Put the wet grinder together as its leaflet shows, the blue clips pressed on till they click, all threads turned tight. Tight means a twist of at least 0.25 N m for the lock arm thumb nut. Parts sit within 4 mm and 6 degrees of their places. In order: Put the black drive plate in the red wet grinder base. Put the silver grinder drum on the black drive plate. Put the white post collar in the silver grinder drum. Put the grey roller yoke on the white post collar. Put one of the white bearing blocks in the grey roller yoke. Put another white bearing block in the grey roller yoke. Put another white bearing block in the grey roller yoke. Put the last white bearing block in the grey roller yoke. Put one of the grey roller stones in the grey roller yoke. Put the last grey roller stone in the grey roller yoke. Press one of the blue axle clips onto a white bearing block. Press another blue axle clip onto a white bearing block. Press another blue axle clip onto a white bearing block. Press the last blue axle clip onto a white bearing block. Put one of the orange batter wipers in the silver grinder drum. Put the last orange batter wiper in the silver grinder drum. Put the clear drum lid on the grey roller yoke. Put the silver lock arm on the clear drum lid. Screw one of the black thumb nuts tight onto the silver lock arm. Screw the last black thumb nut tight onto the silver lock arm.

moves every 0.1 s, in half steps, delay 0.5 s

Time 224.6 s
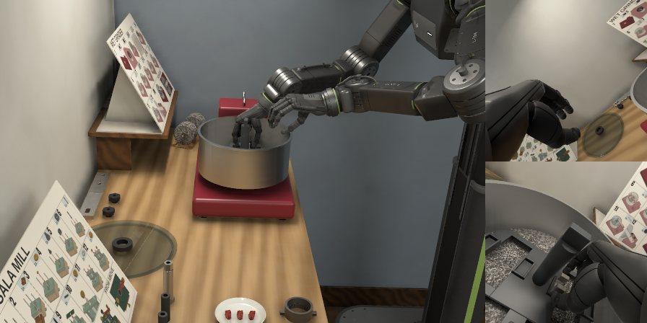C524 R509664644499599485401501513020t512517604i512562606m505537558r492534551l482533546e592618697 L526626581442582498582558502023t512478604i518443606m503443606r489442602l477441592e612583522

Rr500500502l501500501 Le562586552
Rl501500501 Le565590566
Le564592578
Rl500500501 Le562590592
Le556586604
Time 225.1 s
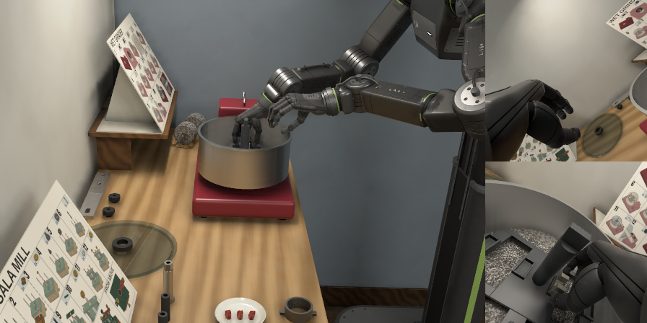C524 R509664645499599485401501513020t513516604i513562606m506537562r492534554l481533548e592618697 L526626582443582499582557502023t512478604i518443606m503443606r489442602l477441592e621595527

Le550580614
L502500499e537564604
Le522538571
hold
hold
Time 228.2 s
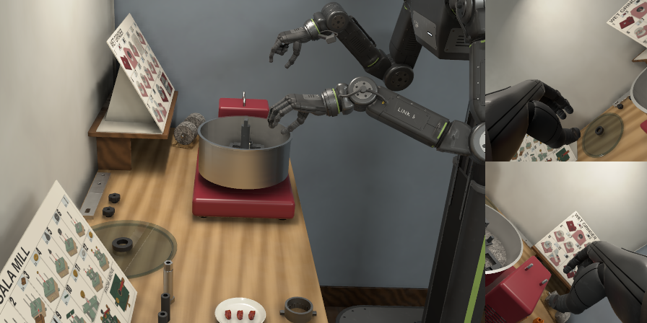C524 R534617694465593509407467481024t513514604i513564606m505537562r492534555l482533550e630624722 L526626582443582498582557502023t512478604i518443606m503443606r489442602l477441592e639621555

R522572602526484496500
R509590596515492489500
R497606585506498486500
R488616575503500484500
R483622566501500483500
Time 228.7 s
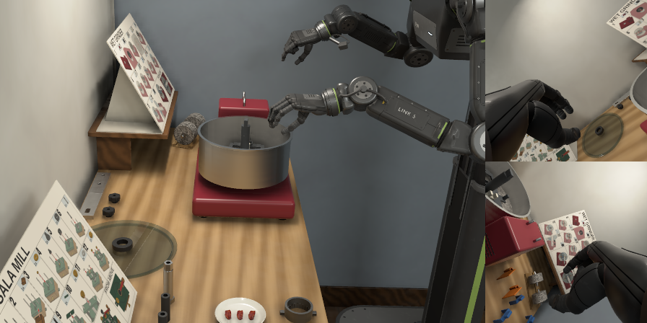C524 R543623720457586529415472455024t513514604i513564606m505537562r492534555l482533550e651607744 L526626582443582498582558502023t512478604i518443606m503443606r489442602l477441592e638621555

R480624563501500483500
R479626561501500483500
R479624559501500483500
R481622558502500485500
R481614554502502485500e423508501
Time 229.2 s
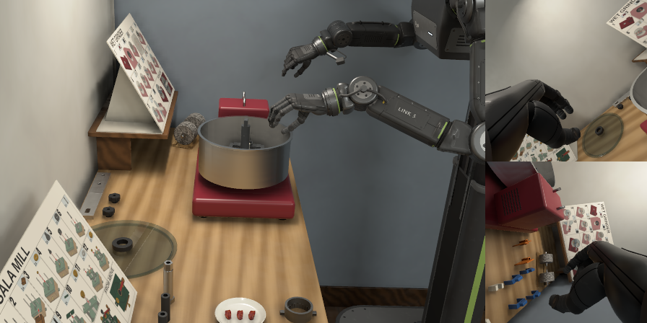C524 R544643738462586534416483448024t513514604i513564606m505537562r492534555l482533550e650600751 L526626582443582498582558502023t512478604i518443606m503443606r489442602l477441592e639621555

R484600549502502487500e426508498
R487580538501500489500e434506496
R492556528e447500498
R495534518501500496500e464498499
R499516509
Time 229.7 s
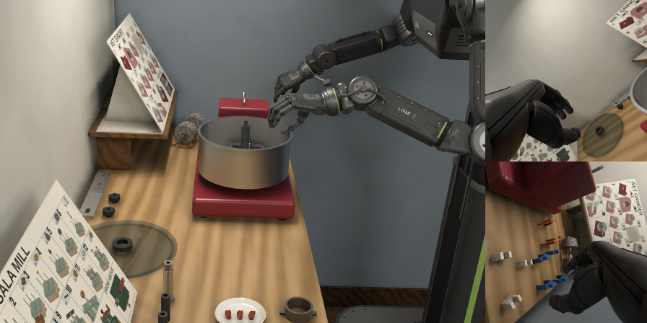C524 R539669751472590534415494448024t513514604i513564606m505537562r492534555l482533550e636600754 L526626582443582498582557502023t512478604i518443606m503443606r489442602l477441592e639621555

hold
hold
hold
hold
hold
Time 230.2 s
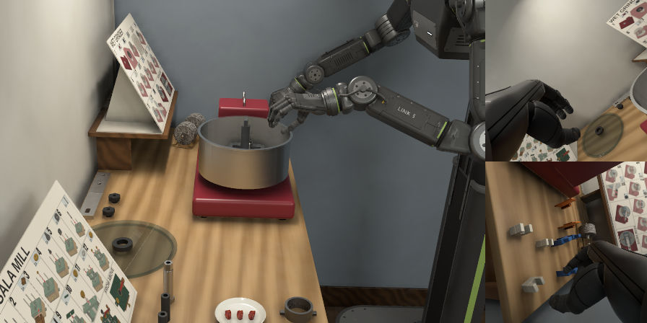C524 R537684758478591534414499448024t513514604i513564606m505537562r492534555l482533550e626600754 L526626582443582498582557502023t512478604i518443606m503443606r489442602l477441592e639621555

hold
R501498497
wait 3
R503516497
R503532497t500503500i500497499
R505546496t500505500i500494499
R503548497500498500500t500502500i500497500
R503542497t500504500i500496500
R502528499502500499500t500504500i500496500e479510488
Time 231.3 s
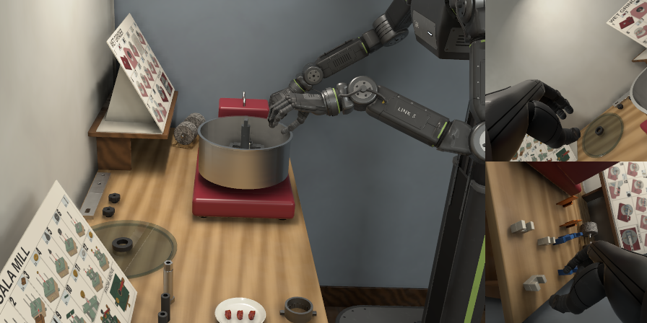C524 R537684758479591534414499448024t513514604i513564606m505537562r492534555l482533550e625601753 L526626582443582498582557502023t512478604i518443606m503443606r489442602l477441592e639621555

R504516501502500499500i500495500e496514487
R504508499t500504500i500496500e503514489
Rt500504500i500496500e502508493
Rt500501500i500501500
Rt501504499i501495499
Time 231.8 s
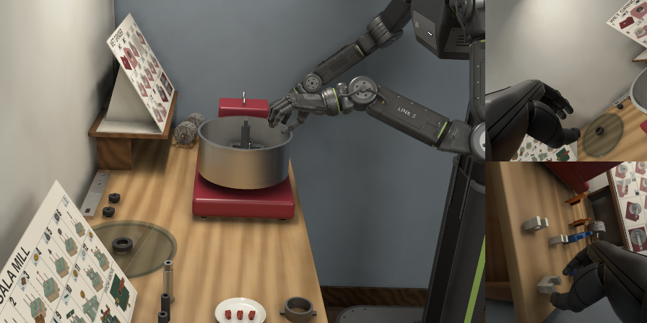C524 R537694758479591534415500448016t513519604i513559605m506537562r492534555l482533550e619602751 L526626582443582498582557502023t512478604i518443606m503443606r489442602l477441592e639621555

Rt501510497i502489497m500500498r500500498l500500498
Rt501514496i502484495m500500497
Rr500500497l501500498
R501486497t501514496m500500497l501501498
R501464491r500500498e519488515
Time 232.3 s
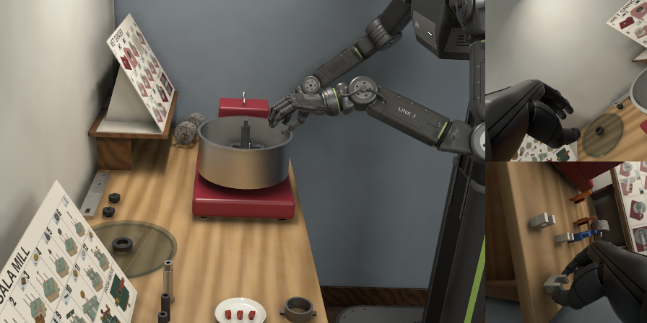C524 R538695758479591535415500448012t512522604i513556605m506537562r492534555l482533550e619604750 L526626582443582498582557502023t512478604i518443606m503443606r489442602l477441592e639621555

R497440471t502514496m500500497r500500498l500500498
R491420446r500500498l500500498
R487408426
R484400417m500500498r500500498l500500498
R485398411
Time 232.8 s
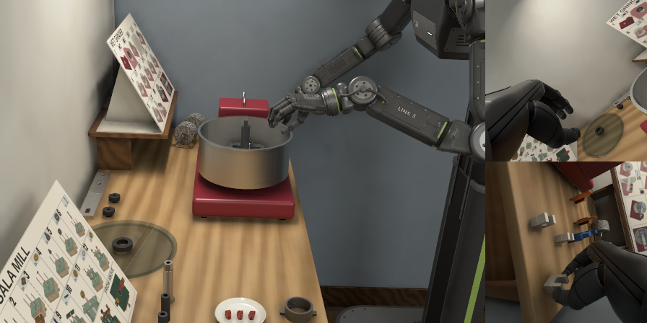C524 R537693757479591535415500448010t512523604i513554605m506537558r492534552l482534547e621603751 L526626582443582498582557502023t512478604i518443606m503443606r489442602l477441592e639621555

R484396409
R485398404m500501498r500501498l500501499
R484398402
R484400402
R484400402
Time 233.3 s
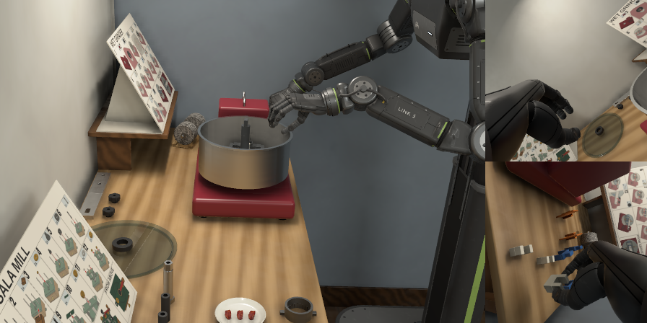C524 R535678745479591535415500447010t513523604i513554605m506537555r492534550l482534544e631606749 L526626582443582498582558502023t512478604i518443606m503443606r489442602l477441592e639621555

R484402402
R482402401
R480408397r500501499
R476418390
R472432383499508504500
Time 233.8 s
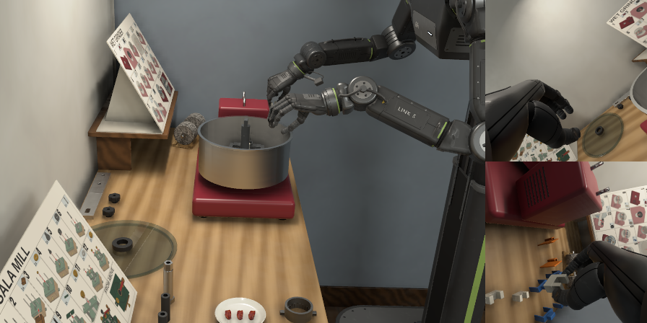C524 R531655723479591535415500448011t513523604i513554605m506538553r492535548l482535543e630610744 L526626582443582498582557502023t512478604i518443606m503443606r489442602l477441592e639621555

R468448378497520511500
R464464373495530516500
R461480370494534521500
R459494368495536523500
R459506368495538523500
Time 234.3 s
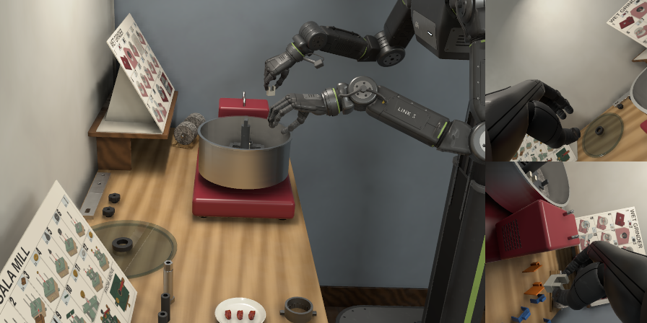C524 R527639704479591535415500448011t513523604i513554605m506538553r492535547l482535543e617616735 L526626582443582498582557502023t512478604i518443606m503443606r489442602l477441592e639621555

R460520378496538522500
R462538392497538518500
R469562415498530507500
R476586443498522488500
R482598470500514475500e463482457
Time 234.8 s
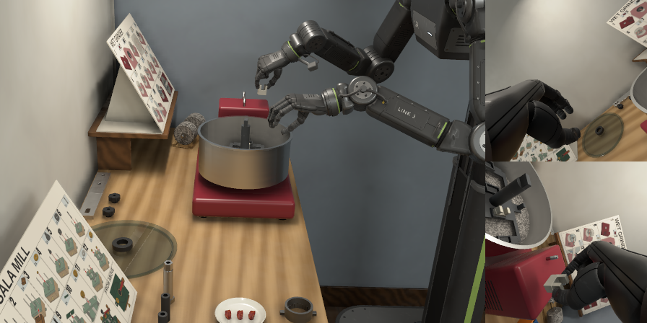C524 R517634676476590537405487471011t513523604i513554605m506538553r492536547l482535543e606623708 L526626582443582498582557502023t512478604i518443606m503443606r489442602l477441592e639621555

R487596493499508471500
R494582506499504475500
R499562511498502482500e480490502
R501538510498502488500e483492505
R502520508
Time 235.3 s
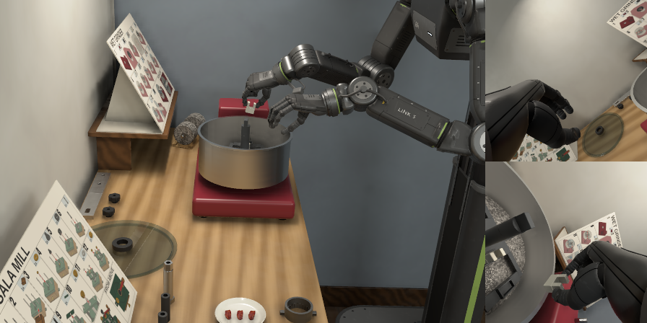C524 R511646659484590541401487491011t513523604i513554605m506538553r492536547l482535543e600622688 L526626581443582498582557502023t512478604i518443606m503443606r489442602l477441592e639621555

hold
hold
hold
hold
hold
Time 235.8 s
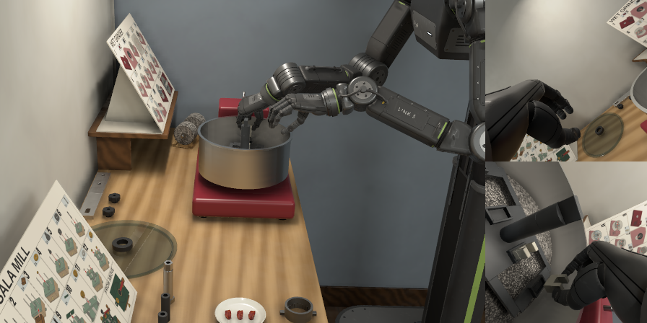C524 R510659660497591541400500494011t513523604i513554605m506538553r492536547l482535543e596620688 L526626581443582498582558502023t512478604i518443606m503443606r489442602l477441592e639621555

hold
R501498504
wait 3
R503500503501500502500
R505504503498500507500
R508508504494502514500
